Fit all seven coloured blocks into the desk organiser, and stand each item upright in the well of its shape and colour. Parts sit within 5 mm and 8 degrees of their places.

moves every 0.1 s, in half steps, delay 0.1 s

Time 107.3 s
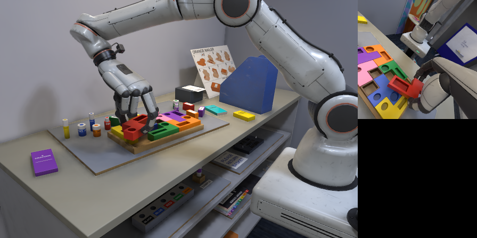C522 R468579441500600500586500449065t521523676i534608678m509608678r486560579l469559572e534495426

R525500521500534500500
R523502516499528502500
R517504514499520502500
R511506509500512500500
R506508505
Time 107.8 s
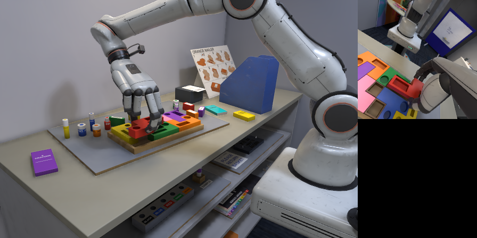C522 R473580446500600500569500428065t521523676i534608678m509608678r486560579l469559572e540491431

hold
R503500500
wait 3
R500500500500502500500
R498504499
R500506500
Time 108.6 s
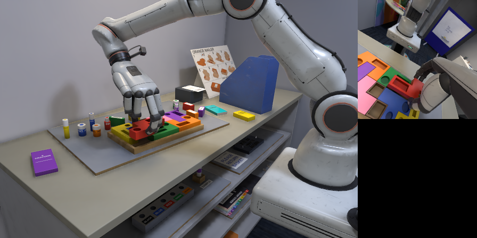C522 R473581446500600500568500427065t521523676i534608678m509608678r486560579l469559572e540491432

R500508500
R503508500502502501500
R503508500
R503506500
hold
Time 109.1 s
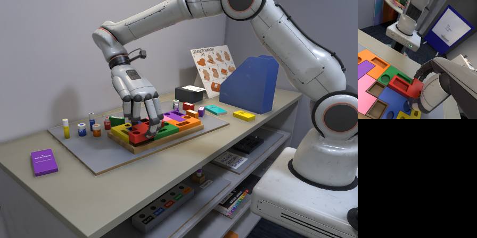C522 R473584446500600501568500426065t521523676i534608678m509608678r486560579l469559572e539491432

hold
Rt503527495r499501500
hold
R502498501t502519497i499491499m499490498r500501500
Rt500506500i500497500m500497500r501500500
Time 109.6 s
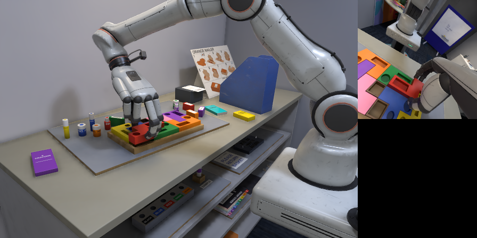C522 R473585446500600500568500426065t522523676i534608678m509608678r485561580l469559572e539491432

Rt499499500i500501500m500501500
R503498500t500499500i500501500m500501500
Rt500499500i500502500m500502500
Rt500498500i500502500m500502500
Rt500495500i500506500m500507500r499499502l500498503
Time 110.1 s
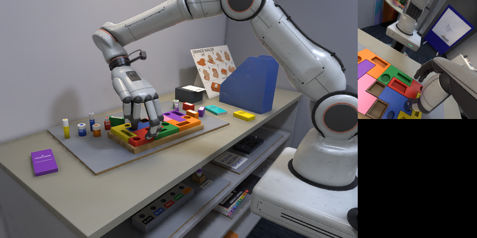C522 R473585446500600500567500426069t521520677i534611678m509611678r487561580l469559572e539492432

Rt500495500i500507500m500507500r500495505l500498505
Rr500497508l501496506
Rr500499505l501498507
Rr500500504l501500505
R503494500r500500503l500501504
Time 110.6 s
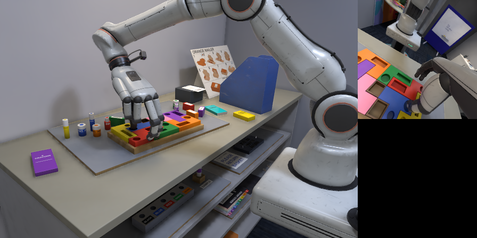C522 R473585446500600501567500426081t521515677i534618678m509618678r486557587l469555580e539491432

R503490500r500500503l501500503
R502488501r500500503
R502490501r500500503l501500502
Rr499500503l500500501
hold
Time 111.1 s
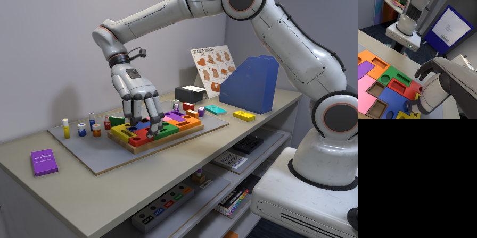C522 R473583446500600500567500426082t521515677i534618678m509618678r486557592l470556584e539491432

R503498500
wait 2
Rt500496501i498506501m499491497
Rt500486502i494512502m498469482
Rt500481501i491523500m498451457
Rt501480499i492519499m501457440
Rt500483497i493513498m501477454
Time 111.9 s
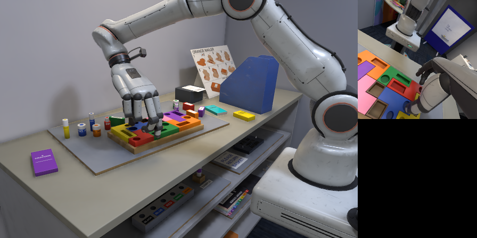C522 R473583446500600501567500426085t521502678i528632680m507584657r486557594l469555585e539491432

Ri497508497m501494478
Ri498504498m501498491
Rm500500493
R503496500500498500500t500503501i499498500
R502486501t500509501i499494500
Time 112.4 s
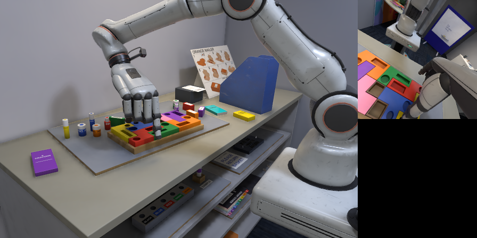C522 R473583446500600500567500426096t521485675i522642678m509561608r486557594l469555585e539491432

R500474503500494500500t500511501i500493499
R498458509501484498500t500512500i500496498
R496452515503476497500t500511500
R495466519503468497500t500512500i500494499
R493484520504464495500t500512500i500489500
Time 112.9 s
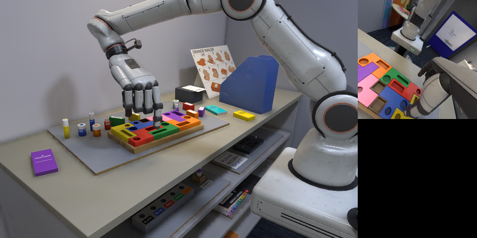C522 R472575448501600501576500434075t521501677i521631678m508562606r486557594l469555585e539492431

R493496520505462497500t500511500i500487500
R493500520505462497500t500511500i500488500
R496500520505462497500t500510500i500488500
R496500520505462497500t500510500i500488500
R496498520507462498500t500509500i500488500
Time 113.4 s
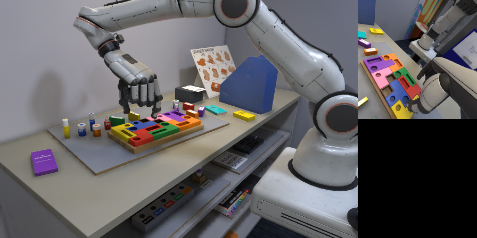C522 R470573454502600505593500465048t521518677i521614678m508562606r486557594l469555585e534495429

R496498520506462500500t500509500i500490500
R496498520506464500500t500509500i500495500
R496498520506464500500t500499500
R497498519506464500500t500506499i500491499m500500498r500500498l501500498
R497498519506464502500t500502500i500498500m500501500r501500500l501500500
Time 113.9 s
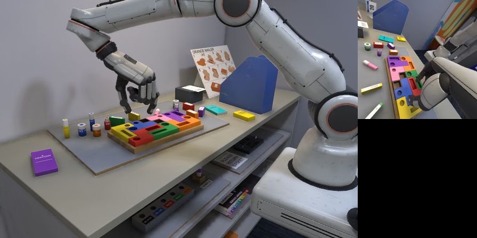C522 R468573460500600510600500499030t521530677i522602678m508561605r486557594l469555585e534494425

R499498520506464502500t500505499i500496499
R500498518506466502500t501511498i501491498m500500497r500501497l500501497
R500498518506468502500t500501500i499501500m500500501r499500501l500500501
R499498520504466501500t500498501l500500501
R499498520504466501500
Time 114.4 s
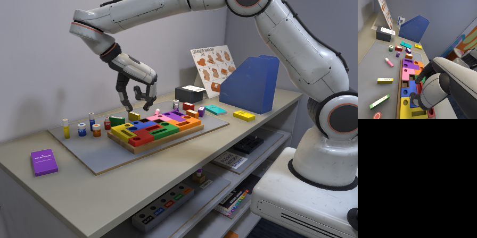C522 R467573465495599514595500532017t522539675i523593677m509561603r486557591l470556583e539488421

R500496518506468502500
R503496518505468504500
R502498520505468504500
R502498520505468504500
R502498520505468504500
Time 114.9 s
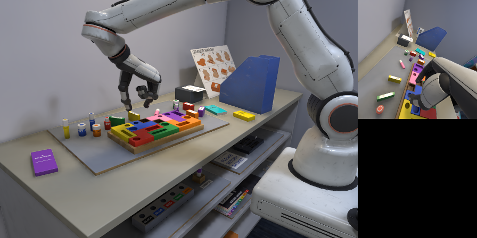C522 R466573471489598515580500560025t522534677i522599678m509562606r486557594l470556585e547482419

R502496520505468504500
R502496520505470504500
R505498519502470504500
R505498519502470504500
R503496521503470505500
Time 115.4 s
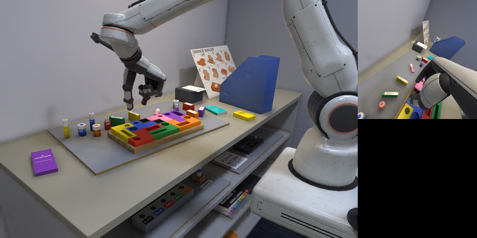C522 R465573476481597513559500581025t522534677i521599678m509562606r486557594l470556585e556476418

R502496520503470505500
R505498519503470505500
R505498519503470505500
R505496519502472504500
R505496519500472506500
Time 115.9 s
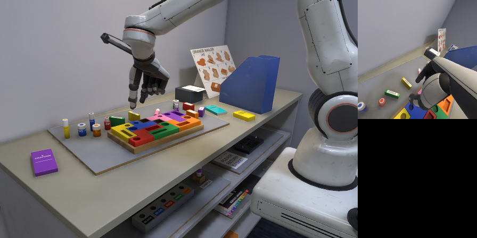C522 R465573481474596509533500594025t522534677i521599678m509562606r486557594l470556585e566471418

R505498519500472506500
R505498519502472507500
R505498519502474507500
R505498519500474506500
R505498519500472506500
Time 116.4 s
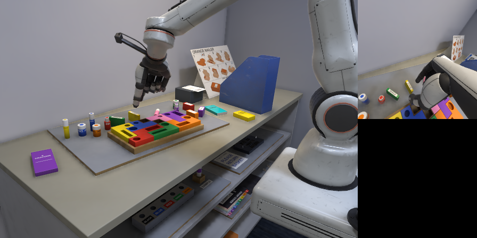C522 R465573485469595503507500600025t522534677i521599678m509562606r486557594l470556585e574469418

R505498519500474506500
R505498519499474504500
R505498519498474506500
R505498519498476506500
R506498518498476506500
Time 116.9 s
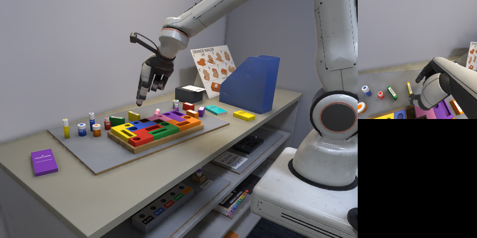C522 R465573490465594493482500598025t522534677i521599678m509562606r486557594l470556585e579467420

R506498518499476504500
R506498518499480504500
R504498514499482504500
R505498512499482504500
R505498512499484504500
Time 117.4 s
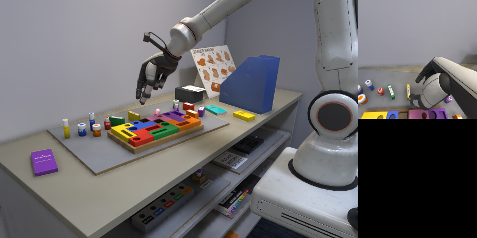C522 R466573494464592485462500592025t522534677i521599678m509562606r486557594l470556585e580468422

R504498514499484504500
R503498513499484504500
R504498511497482503500
R504498511496480505500
R503498515498478506500
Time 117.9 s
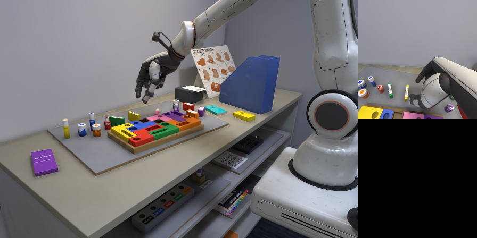C522 R466573497465591478448500585025t522534677i521599678m509562606r486557594l470556585e579468426

R504498517498478506500
R506498515496478505500
R504496517496478505500
R506498518496478505500
R507498516496478505500
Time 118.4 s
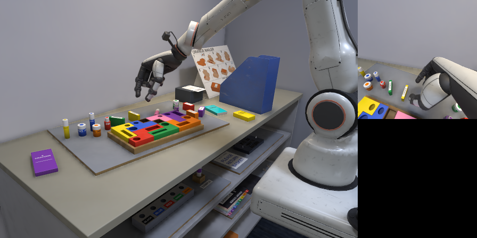C522 R467573501467589469431500573025t522534677i521599678m509562606r486557594l470556585e576471433

R506500515496480505500
R506500515496480505500
R507500516496480505500
R508498515495480503500
R507498514496480502500
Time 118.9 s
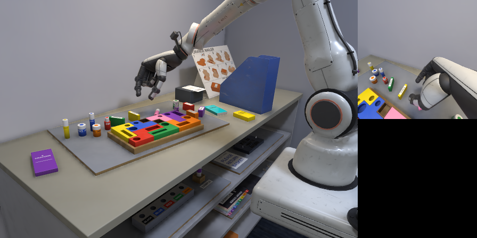C522 R468573505471587460418499558025t522534677i521599678m509562606r486557594l470556585e573475442

R507498514496482502500
R507498514495482503500
R506500515495482503500
R506500515496482502500
R507498514496482502500
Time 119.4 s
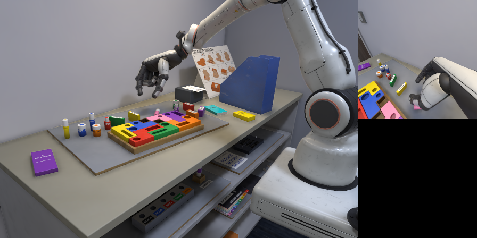C522 R470573509478585452409500542025t522534677i521599678m509562606r486557594l470556585e570481452

R508498512495484503500
R505500507496490502500
hold
hold
hold
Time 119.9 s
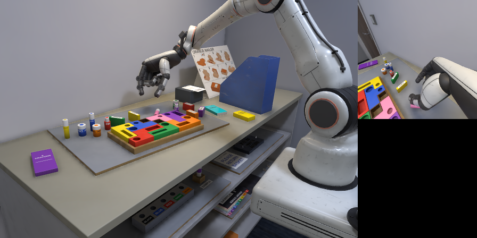C522 R472573511483583447405500531025t522534677i521599678m509562606r486557594l470556585e568486458

hold
hold
hold
R500498497
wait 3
R505498507499494502500
R510498513497486500500
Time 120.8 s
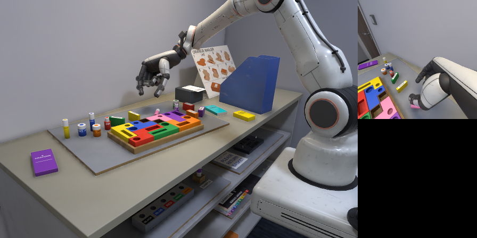C522 R471573511483583447405500531025t522534677i521599678m509562606r486557594l470556585e568486458

R513498516494484500500
R510498513494484500500
R508498512496484502500
R509500511494484500500
R509500511494484500500
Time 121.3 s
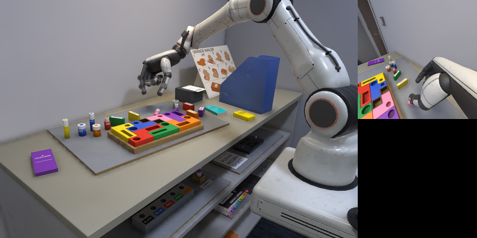C522 R474573515490581442402500517025t522534677i521599678m509562606r486557594l470556585e565494466

R509500511494486500500
R509500511494486500500
R509506511494486500500
R508526509494488500500
R509550508497488500500
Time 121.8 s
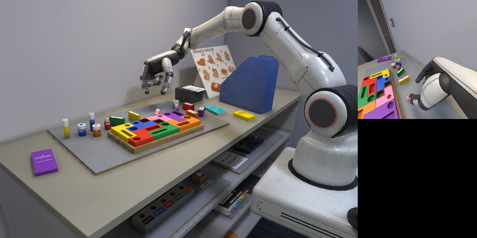C522 R477574518498578438400500504025t522534677i521599678m509562606r486557594l470556585e562504473

R506570505497492500500
R504576501497496500500
R503556500
R501530498
R501512498
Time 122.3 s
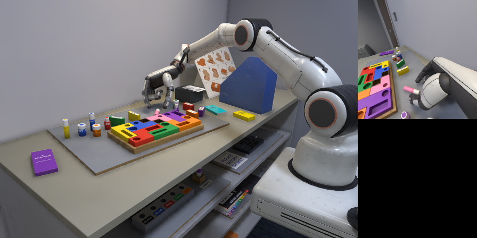C522 R478590519502576435400500497025t522534677i521599678m509562606r486557594l470556585e559516479

hold
hold
hold
hold
R504500495503510500500
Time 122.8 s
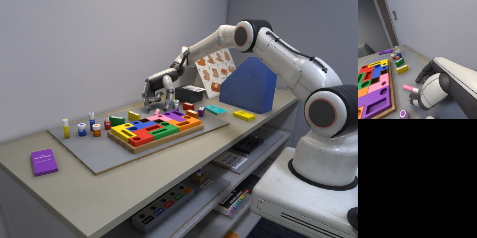C522 R478592519502577436400500497025t522534677i521599678m509562606r486557594l470556585e559516480

R508502491503518500500
R508502491
R504504495502504501500
R500506500
hold
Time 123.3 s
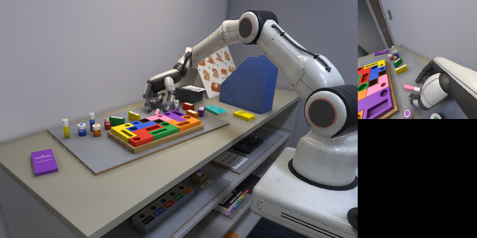C522 R479593518496577437400500506025t522534677i521599678m509562606r486557594l470556585e562510477

R501500498
hold
Rt499499500
hold
Rt499503500i500498500
Rt499505500i500496500
Ri500496500
Rt499505500i499496500
Rt499505500i499495500
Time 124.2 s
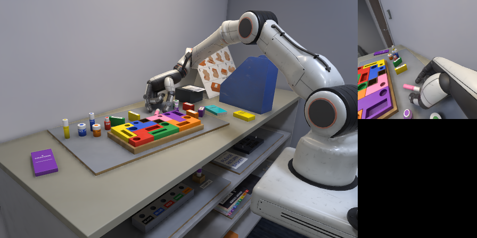C522 R479593518496577437400500506021t522537677i522596678m509562605r486557594l470556585e562510477

Rt499505500i500495500
Rt499506500i500494500
Rt499506500i500494500
Rt499507499i500494500
Rt499507499i501494500
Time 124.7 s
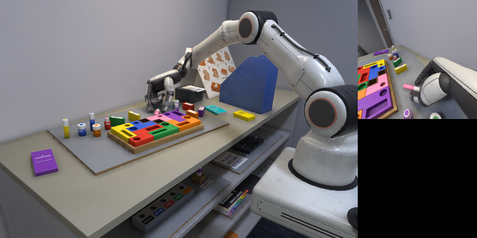C522 R479593518496577437400500506011t523543677i522588678m509562605r486557594l470556585e562510477

Rt499506499i501494500
Rt499505500i501494500
Rt499505500i501494500
Rt499502500i500496500
Rt499505498i500495498m500500499r500500499l500500499
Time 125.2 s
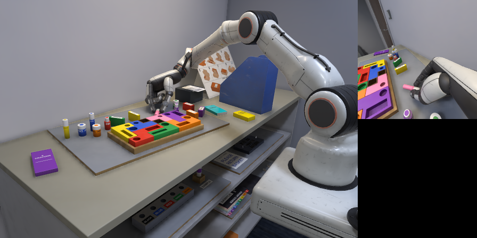C522 R479593518496577437400500506002t523548678i523581679m509562606r486557594l470556585e562510477

Rt499510496i501491496m500500496r500500496l501500496
Rt500514495i502488495m500499495
Rt500512496i502490496m500500495r500500496l501501496
Rt500508498i501494498m500500495r500500496l501501496
Rt500505499i501496499m500500496r500501496
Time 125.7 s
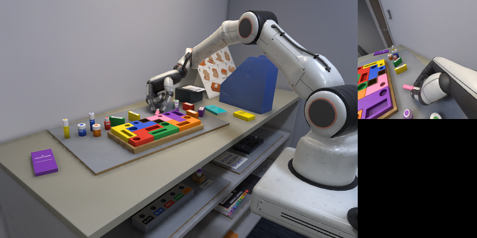C522 R479593518496577437400500506000t522549676i523580678m509562600r486557589l470556580e562510477

Rm500500496r500501496l500501497
R501496498m500500496r500501496l500501497
R503488497503500500500m500500496r500501497
R501474496
R501442490508502499500t500506498i500494498m500501498r500502499
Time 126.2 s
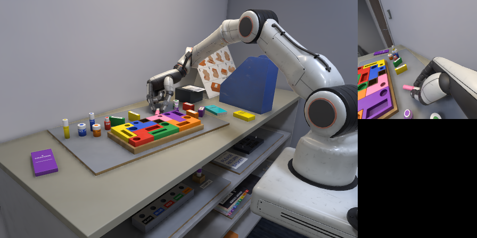C522 R479592518496578438400500506001t522549677i523580678m509562594r486558583l469558575e562509477

R502418486514504499500i500495498
R503408481518504500500r499502499
R504422480520504498500t501507498i501493498m500500499r499501498l500501499
R502450478521504497500t501509498i501492498m500500498r499501498l500501498
R501476480521502497500t501510497i501491497m500500497r500501497l500501498
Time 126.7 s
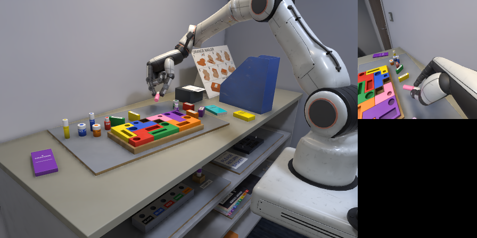C522 R479573515495586450400499510001t522549676i523580678m509563592r486560582l469558575e566492465

R502492478520502498500t501511497i502490496
R502496478520502498500t501512497i502488496r500501499l500500499
R504496480521504497500t501510497i501491497m500501499r500501499
R502496478521504497500t501511497i501489497
R502496478521502497500t502512496
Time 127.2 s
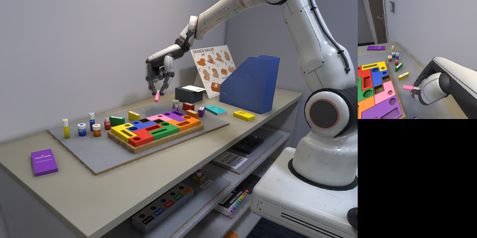C522 R480572510495594467401500513001t522550676i523580678m509564589r486561580l468559573e570481452

R502496478521502497500i502488496
R502496478521504497500
R502496478521504497500
R502498478521502497500
R502498478521502497500
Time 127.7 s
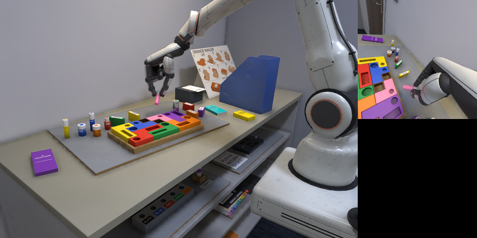C522 R480572506497599486401500516001t522550676i523580678m509564589r486561579l468559573e575474440

R501498480521502497500
R502496478521502497500
R502498478521502497500
R502498478522502495500
R502498478519502495500
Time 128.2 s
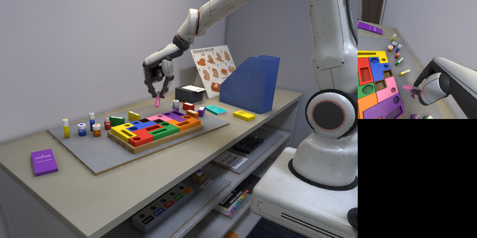C522 R481572502500600506402499518001t522550676i523580678m509564589r486561579l468559573e580469429

R502498478519502495500
R502500478522502495500
R502500478522502495500
R504500480519502495500
R503500481519502495500
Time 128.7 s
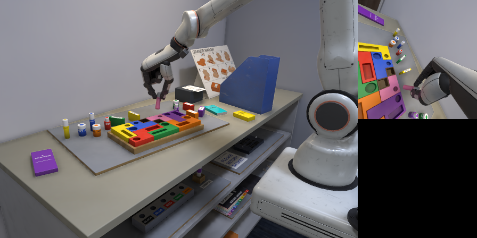C522 R481572497505597525402499521001t522550676i523580678m509564589r486561579l468559573e584467421

R501498480519502495500
R501500480519500495500
R501500483519500495500
R503500484517502496500
R503500484517502496500
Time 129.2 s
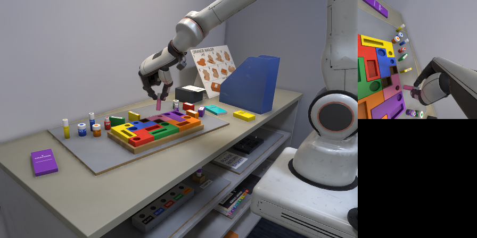C522 R481572493509591541402499522001t522550676i523580678m509564589r486561579l468559573e587466416

R503500484519502495500
R501500483519500495500
R503500481519500495500
R503502481519502495500
R501502483522502495500
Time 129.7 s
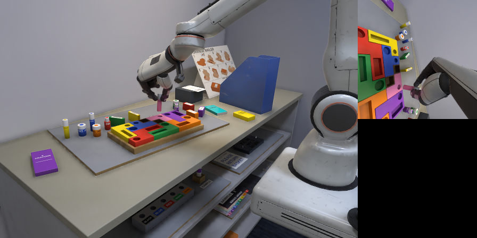C522 R482572489512582556403499523001t523550676i523580678m509564589r486561579l468559573e589465413

R501502483522500495500
R501502483521500494500
R501504483519500495500
R501508483518500494500
R503510487514500496500
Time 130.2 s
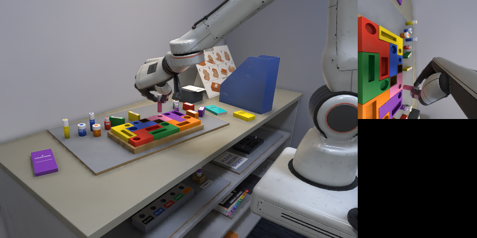C522 R482572485516569570403499523001t523550676i523580678m509564589r486561579l468559573e586465412

R501512493510500498500
R503514497
R503510500t501509498i501490497
Rt501505499i501494498
Ri501495498m500499501r500500501l501500501
